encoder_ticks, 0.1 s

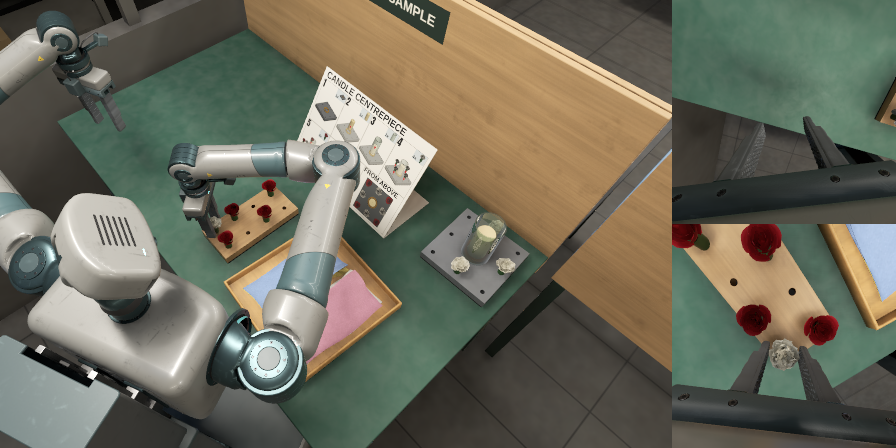R joints 94 -4 -92 110 -87 87 3, 395 143 62, 0 0 -100, -94 -34 0, 46. L joints 108 72 -82 108 -77 112 -142, 487 473 238, 0 0 -100, 0 -100 0, 61. Torso joints 596. Base. Camera -76 -408 1078, 50 20 -84, 39 -92 1
3112,2006,1004,3295,1054,3040,2087,46,3278,2870,1110,3271,1175,3319,435,61,596,0,0,2048

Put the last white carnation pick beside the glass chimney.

3117,2006,1009,3294,1061,3044,2085,43,3278,2870,1110,3272,1176,3319,435,61,596,0,0,2048
